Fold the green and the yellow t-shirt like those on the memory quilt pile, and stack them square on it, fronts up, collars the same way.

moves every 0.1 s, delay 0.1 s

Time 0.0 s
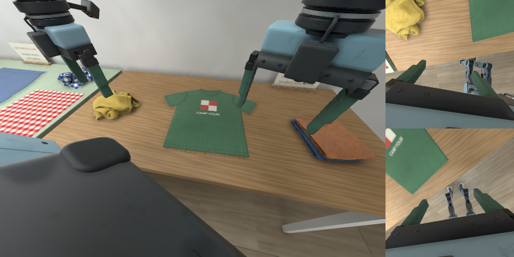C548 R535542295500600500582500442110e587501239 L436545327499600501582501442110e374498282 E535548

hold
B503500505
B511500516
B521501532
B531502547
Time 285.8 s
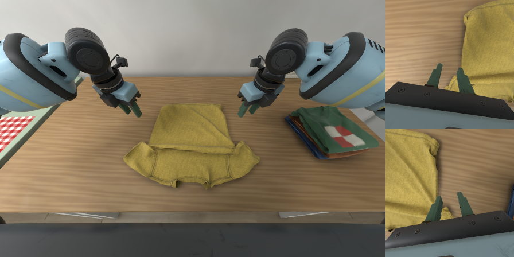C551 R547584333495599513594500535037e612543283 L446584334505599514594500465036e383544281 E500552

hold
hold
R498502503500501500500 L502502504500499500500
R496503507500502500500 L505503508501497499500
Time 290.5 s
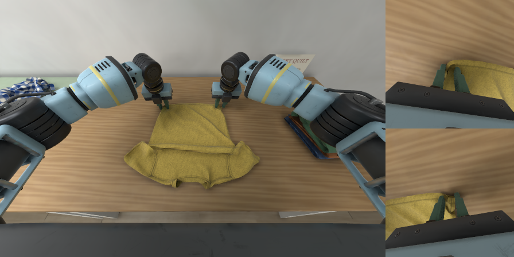C551 R531606367495598521600505501021e584553296 L465607365505598521600494500023e412555296 E500552

R498504500 L503503500
R498503500500500500497 L502503500500500500494
R497504500 L502503500
R498504500500500500497 L501504500499500500497
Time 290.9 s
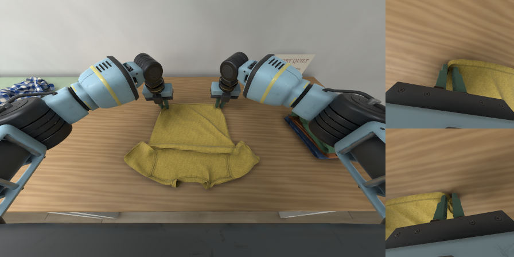C551 R530606367495598521600505501013e583553296 L466607365505598521600494500013e412555296 E500552

R497503500 L502504500
R497504500499500500495 L503503500500500501495
R496504500499500500495 L504503500500500501495
hold
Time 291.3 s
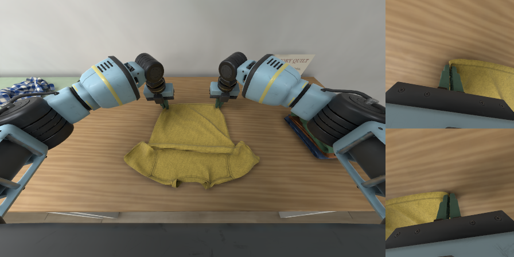C551 R529606367495598521600505500004e582553297 L467607365505598521600495500004e414555296 E500552

R498503500 L502504501
L501503501
R499504501
hold
hold
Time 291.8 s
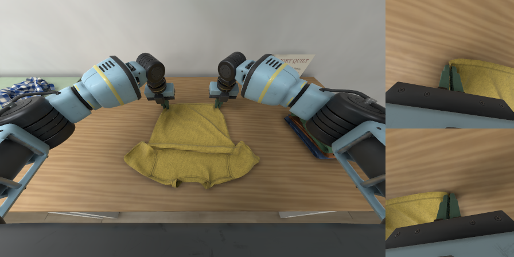C551 R528606367495598521600505500004e581553297 L467607365505598521600495500004e414555296 E500552

R500502500501500500500 L500501500500500499500
R500499500501500501500 L500499500501501499500
R501495501501500502500 L499494501502501498500
R501490501502500503500 L498489501502500497500
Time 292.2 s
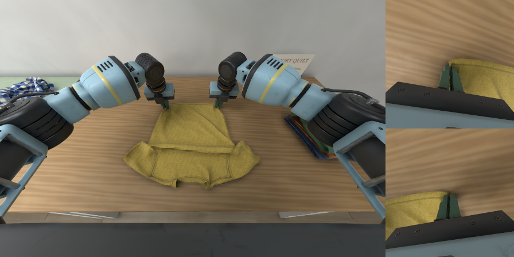C551 R528605367493597522600507501004e583553296 L467606365507597522600493499004e412554295 E500552

R502487501503500503500 L498486501503500496500
R502486501503500504500 L498485502503501496500
R502487501503499504500 L498486502503501496500
R501487501503499504500 L498486502503501496500
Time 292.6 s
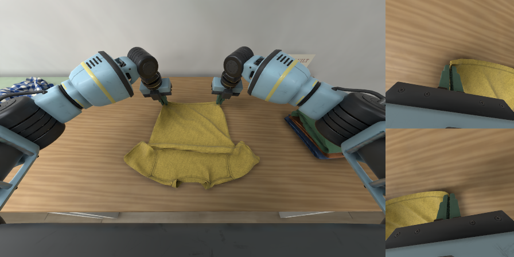C551 R529599367488596526599512502004e587552295 L466599366512596526599488498004e408553294 E500552

R501487501503500504500 L497487502503501496500
R502487501503500504500 L497487503503500496500
R503487502503499504500 L497487503503500496500
R503487503503499504500 L497487504503501496500
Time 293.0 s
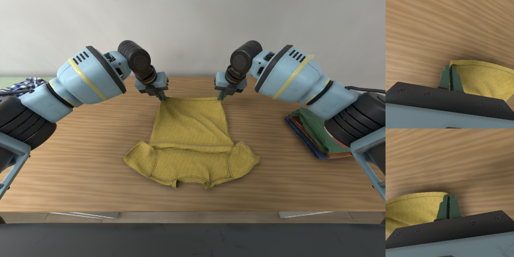C551 R530594368482594531598518503004e591551294 L465594367518593531598482497004e405552293 E500552

R502487503503500504500 L496487505503501496500
R502487504504500504500 L495487505503500496500
R503488504503500504500 L495488505503500496500
R503489503503499504500 L497488506503500496500
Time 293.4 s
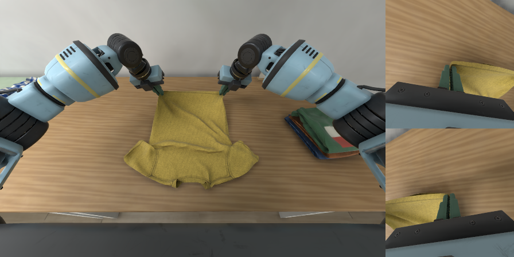C551 R531589369477591535597523504004e594550293 L463589369523591534597477496004e402552292 E500552

R502491503e506497497 L497492505502500497500
R502495502501500502500e504495499 L497495503501500498500
Re502497499 Le497496499
hold
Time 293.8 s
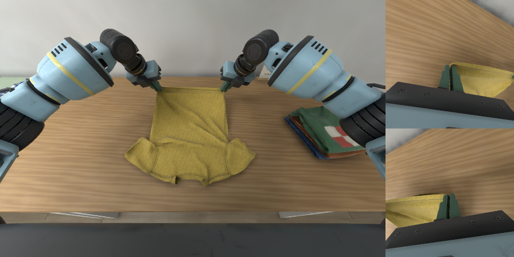C551 R532585370473589537596527505004e596549292 L462585370527589536596473495004e400551291 E500552

hold
hold
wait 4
R500502501500500499500 L501502500
R500504503 L501504501500500501500
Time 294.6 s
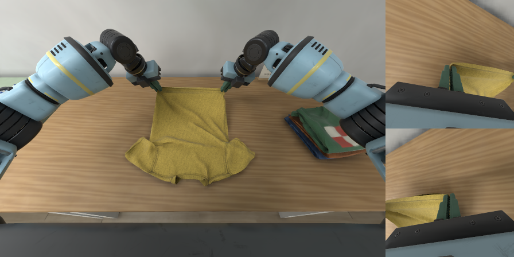C551 R532586371473589537596527505004e596549292 L462586371527589537596473495004e400551291 E500552

R501507505500501498500 L501508503500500502500
R502511506500501497500 L501511504500500503500
R502513506499500496500 L501513504499499504500
R501514506499500496500 L502513504499499504500
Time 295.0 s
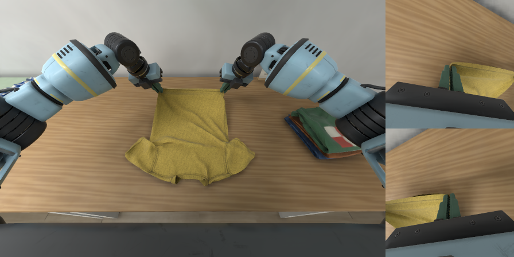C551 R532589373477590537597523504004e593550293 L463589372524590536597476495004e403552293 E500552

R501514507499501496500 L502514504500499504500
R502514507500501496500 L501514504500499504500
R501513506500501496500 L501514504499499504500
R501513506499501495500 L501514504499499505500
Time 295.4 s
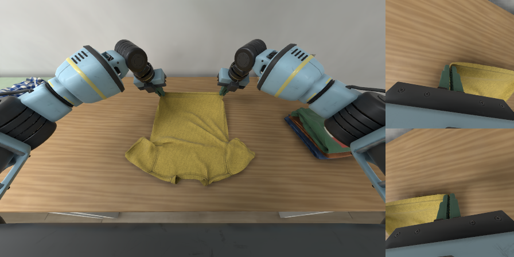C551 R533595375483592536598517503004e589552295 L464595374518592536598482497004e407553294 E500552

R501513506499501495500 L501514504500499506500
R501513506500501495500 L501514504500499505500
R501513505500501495500 L500514503499499505500
R500512504499501495500 L500513503499499505500
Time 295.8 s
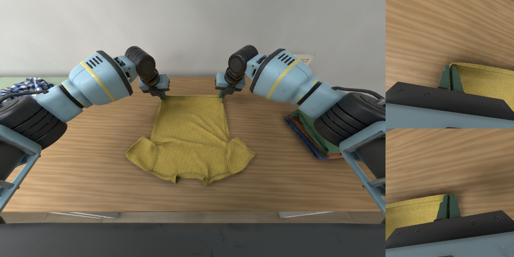C551 R533601378490593535599510502003e583553296 L464602375510593535599490498004e412554295 E500552

R500509503499501496500 L500509503500500504500
R500506502500500497500 L500506502500500502500
hold
hold
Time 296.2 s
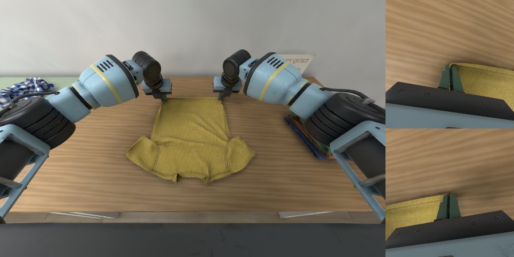C551 R533605379495594534600505501004e580553297 L464605376506594534600495499004e414555296 E500552

hold
hold
R503500501500500500510 L498500500500500501510
R506500501500501501520 L495500500500500501520
R507500500 L494500500
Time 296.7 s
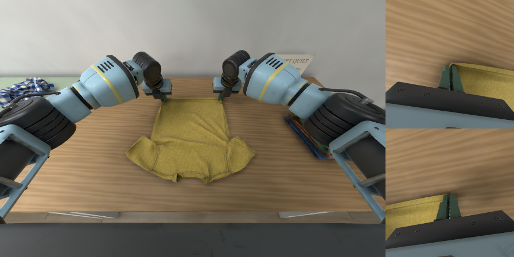C551 R534605379495594534600505501017e581553296 L463605376505594534600495499014e414555296 E500552

R505501500500500500507 L494501500500500500509
R506501500 L493501500
R508501500 L492501500
R510501500 L491501500
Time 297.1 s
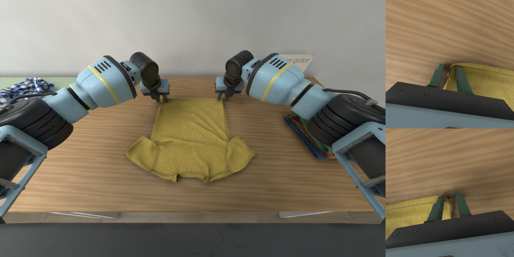C551 R537605379495594534600505501030e583554296 L460605376505594535600495499030e412555295 E500552

R511501500 L490501500
R512500500 L487500500e491497498
R513500500 L486500500
R513499500e509496498 L487499500
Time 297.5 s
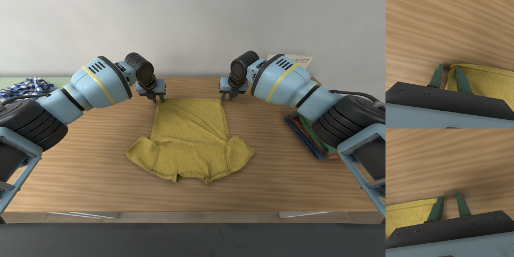C551 R542605379495594534600505501030e587554295 L455606376505594535600495499030e408555294 E500552

R511497500 L489497500
R510493500 L491493500
R508490500 L492490500
R506485500 L493486501
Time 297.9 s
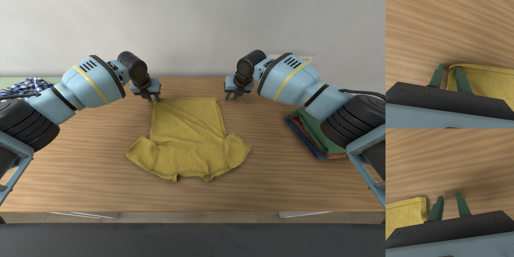C551 R546603379495594534600505501030e590552294 L451604376505594534600495499030e405554293 E500552

R504484500 L496484500
R502490500 L498489500
hold
R500500500
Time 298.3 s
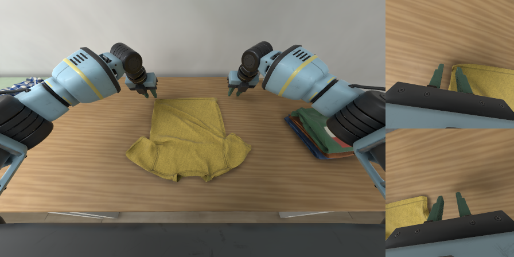C551 R548598379495594534600505501030e591550294 L449599376505594534600495499030e404552293 E500552

hold
hold
R497498495499500500500 L500499499499499500500
R493496489 L501497498
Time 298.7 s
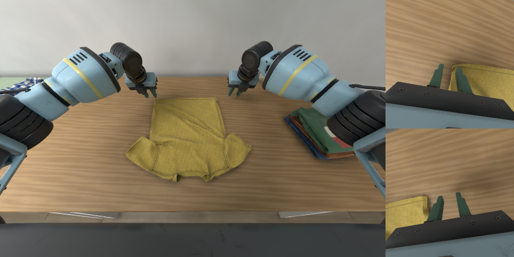C551 R547598378495594534600505501030e591550294 L449599376504594534600495500030e405552293 E500552

R488493480498501499500 L502494496498498499500
R483490472497501499500 L502492493498496499500
R480489467496501499500 L502491492498495500500
R479489466496501499500e504494499 L502492493497496500500
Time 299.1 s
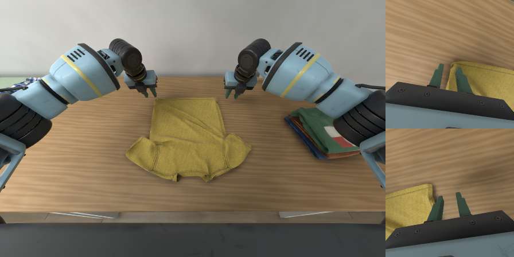C551 R541594367496595530600504499030e594549293 L450595374504595532600495505030e404550293 E500552

R477490466496501499500e500493501 L502493493497496499500
R476491466495501499500e497494502 L502493493497495499500
R476492467495501499500e494496503 L502493493497495499500
R476492467496501499500e495496502 L503494493497496500500
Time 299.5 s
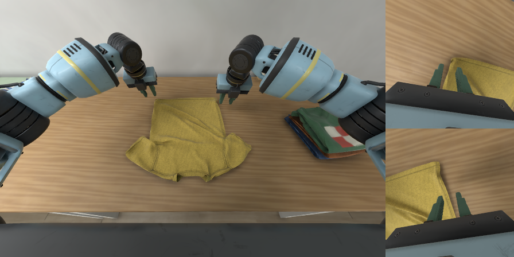C551 R532590354498597525600503498030e594547293 L451592371503596528599494511030e405549293 E500552

R475494467496501499500e492497503 L503495493497496500500
R475496468495501499500e489498504 L503496493497496499500
R474497469496501499500 L502498493497496499500
R474498469496501499500 L502499493497495499500
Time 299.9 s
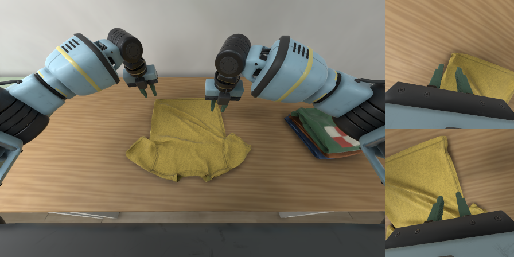C551 R521588340500598520600501496030e590546295 L452591368502597524598493517030e405548294 E500552

R474500469496501500500 L502499494498495499500
R474500469496501500500 L502500494498496500500
R473500470496500499500 L502501493497497500500
R472500470497500499500 L503501493497497499500
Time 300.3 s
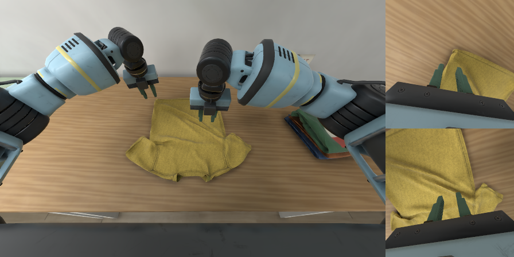C551 R508587325501599514600500495030e581547297 L453590365501598520597493525030e405548294 E500552

R471501471497501499500e477494505 L502500494498496499500
R471501471496501499500e476486505 L502500494498496500500
R471501472496501499500e475489504 L502500494497496500500e501498500
R471502471497501500500e473497502 L502501494497496499500e499496500
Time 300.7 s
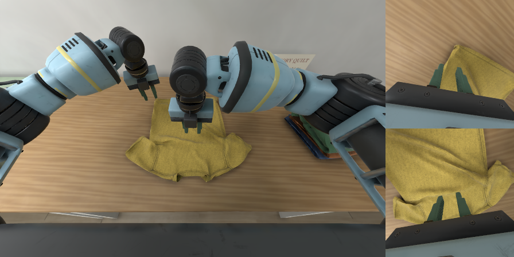C551 R496588312503600509600497493030e570543299 L454590362501599517595494531030e405548294 E500552

R470502472497501500500e472501501 L502501494498496499500e499499500
R470503472496501499500 L502502494498496499500
R469504473497501499500 L502501494497497499500
R469505473497501500500 L502502494497497500500
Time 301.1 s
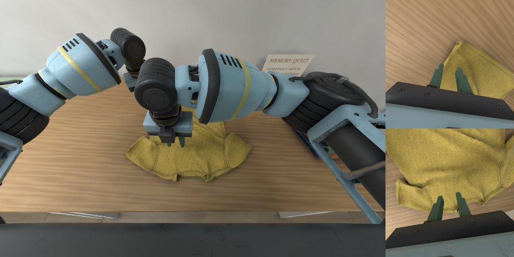C551 R482589300504600504600496492030e557544299 L455591359502599513593494536030e405548294 E500552

R470505474497501500500 L502502495498496500500
R472505476497500499500 L502502495498496499500
R478504482497500499500 L501501496
R486503489 L501501498499499500500
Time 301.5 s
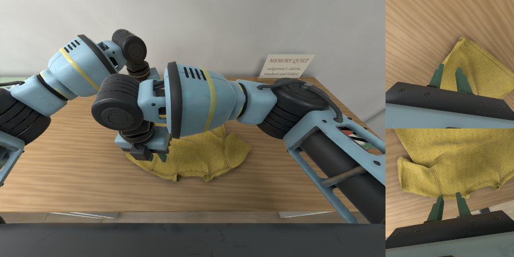C551 R471591290506600500599494491030e544546298 L456592357502599511591494541030e405549294 E500552

R494501495 L501501499
hold
R500500500
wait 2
R500500500 B500502498
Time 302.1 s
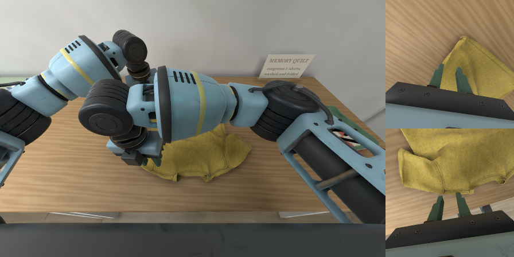C551 R469591289505600499599495491030e543546297 L456592357502599510591494541030e405549294 E500552

B500506495
B500512491
B500516487
B500520483
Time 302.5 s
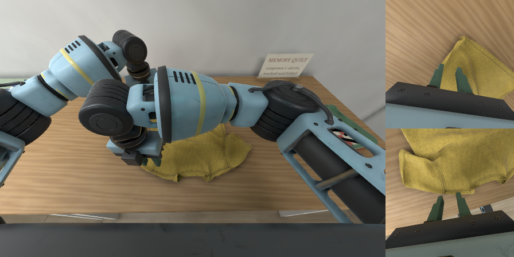C551 R469591288505600499599495491030e542546297 L456592357501599510591495541030e405549294 E500552

B500524480
B500528477
B500531475
B501533473
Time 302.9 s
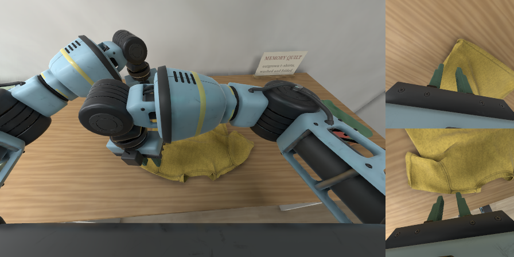C551 R469591288505600499599495491030e542546297 L456592357502599510591494541030e404549295 E500552

B501534472
B501536471
B500537470
B500537469
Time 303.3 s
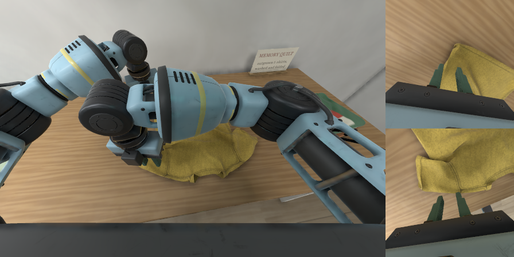C551 R469591288505600499599495491030e542546297 L456592357502599510591494541030e404549295 E500552

B500537469
B501536470
B501535472
B500532474
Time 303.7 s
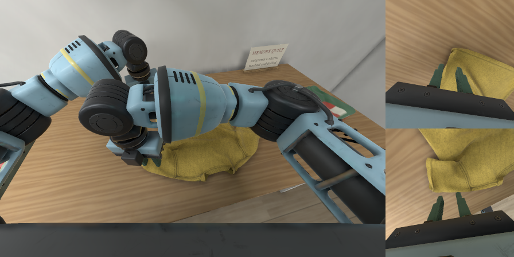C551 R469591289505600499599495491030e542546297 L456592357502599510591494541030e405549295 E500552

B500530475
B500526478
B500523481
B500519484
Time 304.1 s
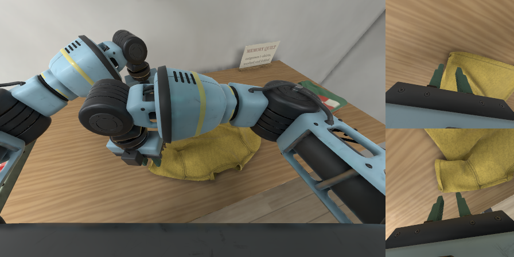C551 R469591288505600499599495491030e542546297 L456592357502599510591494541030e405549295 E500552

B500515488
B500510492
B500505495
hold
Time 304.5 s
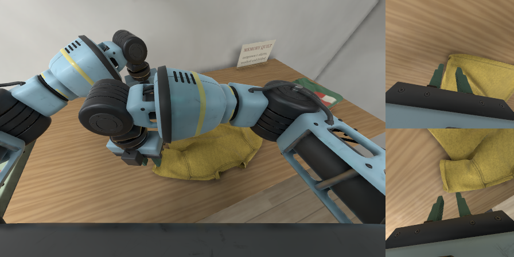C551 R469591288505600499599495491030e543546297 L456592357502599510591494541030e406549294 E500552

hold
R500500500
hold
hold
R500504501 L501503501
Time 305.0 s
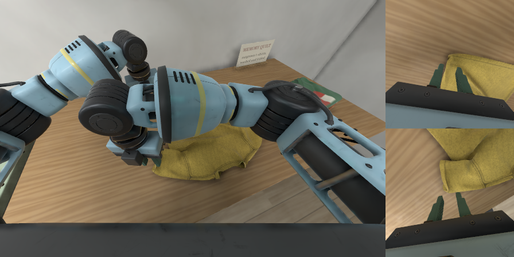C551 R469591289505600499599495491030e543546297 L456592357502599510591494541030e405549294 E500552

R499508502 L501507503
R499515503 L502514504
R498520504500501500497 L502519505500500500497
R499523503 L502523504
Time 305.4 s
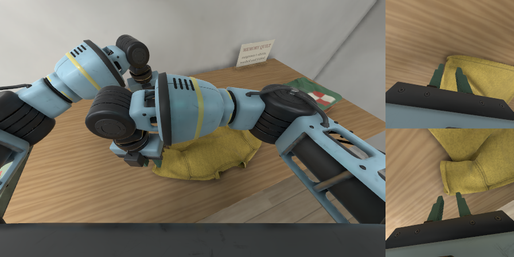C551 R468597290505600499599494490030e542549297 L457597358502600510591495541027e407551294 E500552

R499522501 L501522503
R500517501 L500517501
R500511500 L500510500
R500505500 L500505499
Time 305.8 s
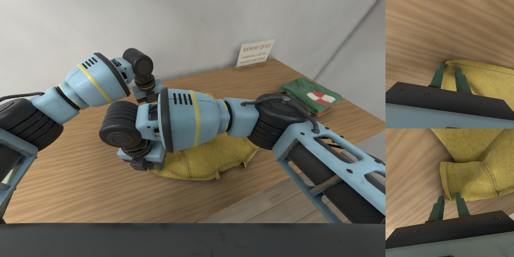C551 R468605290505600499599495490027e543553296 L457605359502599510591494541027e408555294 E500552

hold
L500500500
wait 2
R501501500 L500501500
R501503501 L501502501
R501504501 L501503501
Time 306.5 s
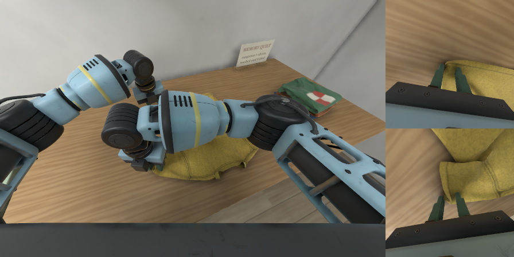C551 R468606290505600499599495490027e543554296 L457605359502599510591494541027e408555294 E500552

R500503500 L500504501
R500503500 L499504500
R500503500 L500503500
L500503501
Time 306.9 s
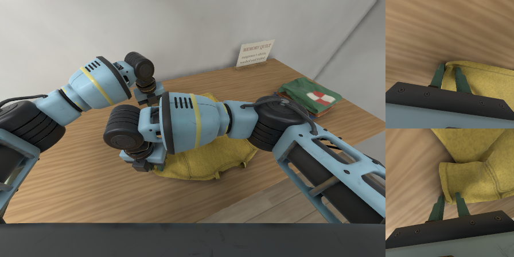C551 R468606290505600499599495490027e543554296 L457607359502599510591494541027e408556294 E500552

R500504500 L500503501
R500503500500500500500 L500504500
R501503500500500500495 L500504501500500500495
hold
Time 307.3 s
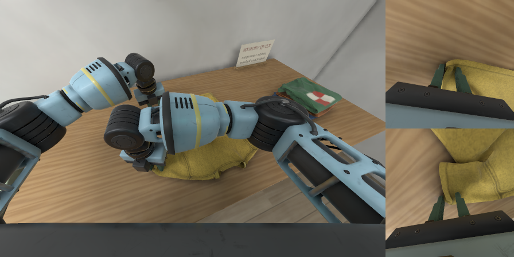C551 R468606291505600500599495490027e543554296 L457607360502599510591494541027e408556294 E500552

R502503500500500500495 L502504501500501500495
R503503500 L502503501
R504503500500500499496 L502503501500500500496
R504503500 L502504501
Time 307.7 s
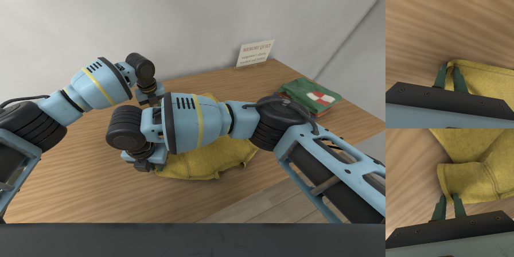C551 R469607291505600500599495490015e544555297 L458607360502599510591494540015e409556294 E500552

R503503500500500500495 L502504501500500500496
R503503500 L503504501
R503503500499500500495 L502503501500500501495
R504503500499500499495 L503504502500500501495
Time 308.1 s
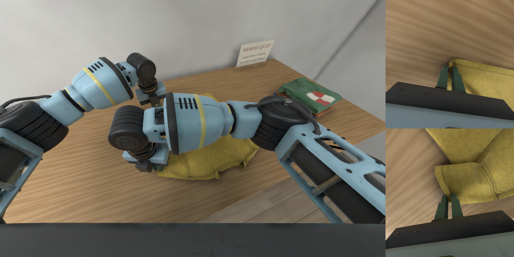C551 R470606290504600500599496490003e545555297 L459607360502599511591494540004e410556295 E500552

R504504500 L503504502
R503503500
L501503500
R502503500500500500500 L501503500499499500490
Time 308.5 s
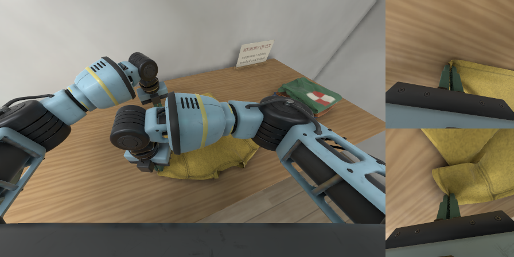C551 R471606290505600500599495490003e546555297 L460607361502599511591494540004e411556295 E500552

hold
L500504500500500500500
hold
hold
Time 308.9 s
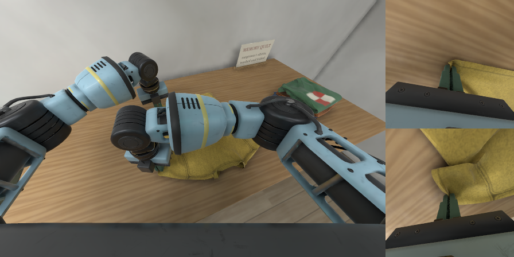C551 R471606290505600500599495490003e546555297 L460607361502599511591494541004e411556295 E500552

R501501500501500500500 L500503500499503501500
R501498500501499500500 L500501500499505502500
R501492501500497501500 L500498500500504502500
R502485501500496502500 L501495500500502502500
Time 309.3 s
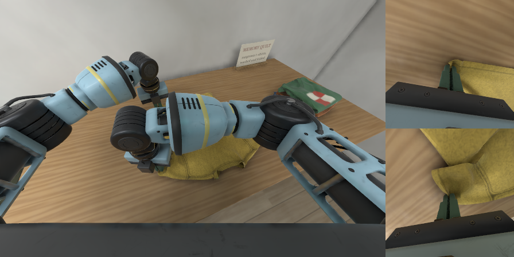C551 R472606290504600501600496491003e546554297 L460607361501599510593496537004e412556295 E500552

R504480501499495503500 L502492500501500502500
R505478502499494503500 L503490501501500503500
R507478503499494503500 L503490501501500503500
R508479503498493503500 L504490502501500503500
